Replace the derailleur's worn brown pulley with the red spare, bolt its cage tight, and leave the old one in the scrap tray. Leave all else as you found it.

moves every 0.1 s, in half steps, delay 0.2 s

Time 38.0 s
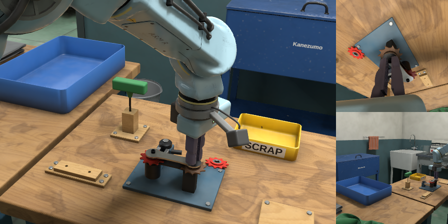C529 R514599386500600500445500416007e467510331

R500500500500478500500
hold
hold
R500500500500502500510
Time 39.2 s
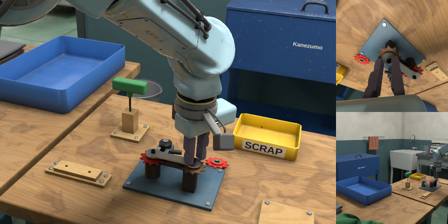C529 R513599386500600500414500450016e465509333

R499500506500610500500
R502500504500610500500
R503498506500610500500
R504500504500612500500
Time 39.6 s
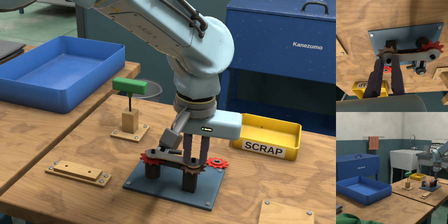C529 R513599388500600500405500532016e461508338

R504500504498610500500
R506500503498612502500
R506502503500612502500
R506502499500616500500
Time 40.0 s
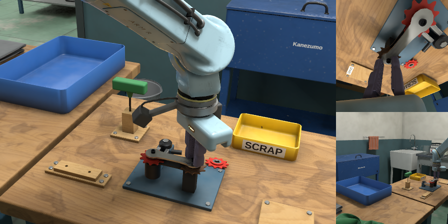C529 R513598389500600500461500592016e456508345

R506500499500618500500
R506500499500616500500e485506525
R504500496500618500500
R503500494500614500500
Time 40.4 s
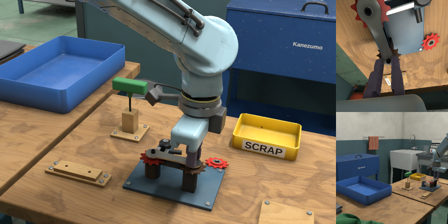C529 R515599388500600500548500588016e453509352

R503500494500618500500
R503500494500616502500
R501500494500616502500
R499500494498618500500
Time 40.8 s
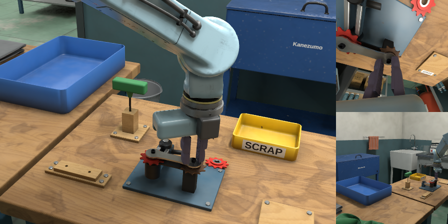C529 R516598387500600500598500518016e449510358

R497500494498618500500
R496500496500600500500
R498502500500556500500
R496500502500518500484
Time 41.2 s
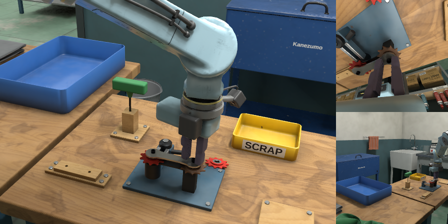C529 R515598386500600500577500436016e444514366

hold
R500500500
hold
hold
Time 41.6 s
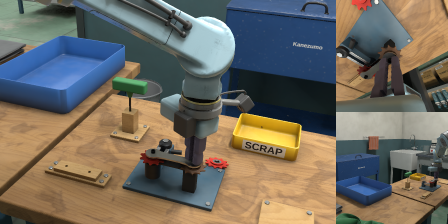C529 R515598386500600500565500424007e442515369

hold
R502502500500484500500
R502502502500440500500
R504502502500402498500
